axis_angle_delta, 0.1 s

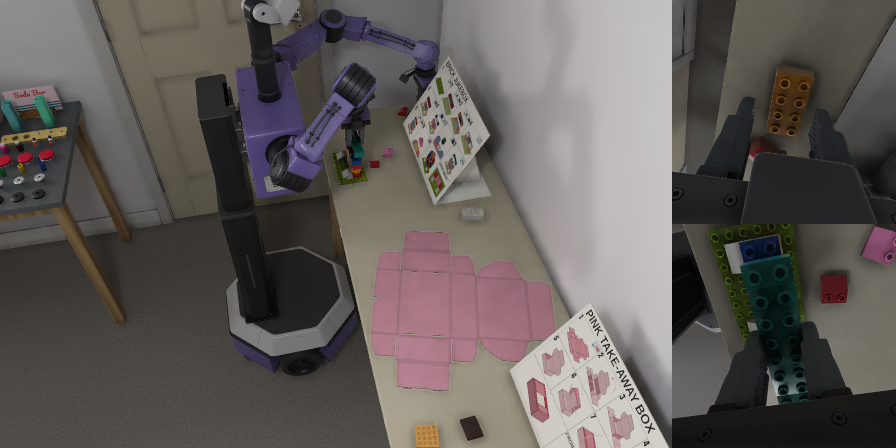R 306 54 127, 0 -1 -100, 100 0 0, 30. L 613 298 46, 0 0 -100, 9 -100 0, 48. Base. Camera 2 -1501 1479, 9 66 -74, 98 -20 -5

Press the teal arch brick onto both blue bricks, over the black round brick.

right position: -0.7 1.2 -0.7; rotation: 0.77 0.24 -0.58 0.7; gripper: 2.1
left position: 0.0 -0.1 0.1
base: 0.0 0.0 0.0
